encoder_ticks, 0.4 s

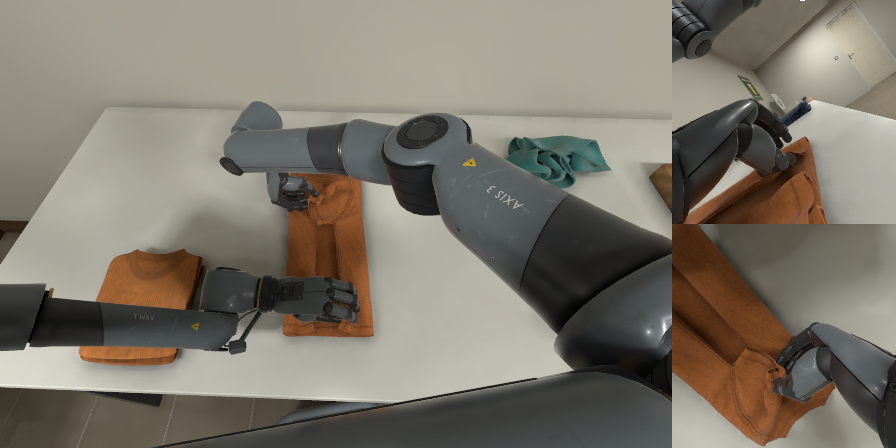R joints 78 6 -93 46 84 -75 -36, 604 -22 837, 5 -74 -67, -5 67 -74, 20, tips 17 29 124, 25 65 124, 6 65 124, -14 65 121. L joints 53 51 -109 106 23 32 18, 314 -58 836, -13 -66 -74, 12 73 -67, 16, tips 16 -30 124, 25 -63 124, 6 -63 125, -14 -64 121. Torso joints 699. Base. Head -9 56. Camera 120 -12 1441, 55 -9 -83, -16 -99 0
2931,2118,986,2573,3009,1191,1633,20,17,29,124,25,65,124,6,65,124,-14,65,121,2646,2624,807,3259,2313,2416,2249,16,16,-30,124,25,-63,124,6,-63,125,-14,-64,121,699,0,0,2048,1946,2686

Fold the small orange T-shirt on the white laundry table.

2935,2062,1005,2492,3020,1189,1596,27,17,26,124,25,69,124,6,68,124,-14,68,121,2660,2663,793,3277,2295,2422,2258,23,17,-27,124,25,-66,124,6,-66,125,-14,-67,121,699,0,0,2048,1946,2685
